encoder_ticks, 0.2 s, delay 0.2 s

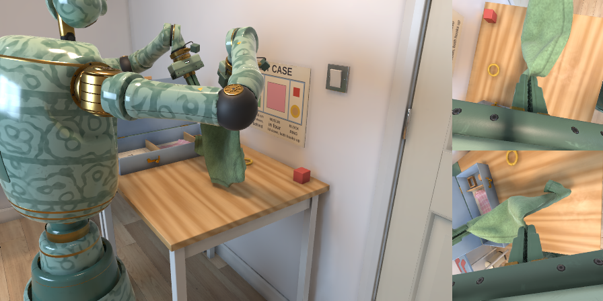R joints 90 64 -60 116 -106 100 28, 464 -222 331, 17 45 -87, -5 -88 -47, 3. L joints 90 16 -61 103 115 -113 22, 483 -28 326, 20 -40 -90, -97 6 -24, 3. Torso joints 299. Base. Camera -232 -1055 592, 59 72 -36, 77 -63 0
3071,2777,1362,3366,838,3184,2362,3,3070,2232,1352,3223,3354,759,2303,3,299,0,0,2048

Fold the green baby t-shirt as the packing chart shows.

3071,2770,1359,3357,835,3184,2361,0,3066,2233,1353,3218,3350,758,2295,0,299,-41,-10,2002
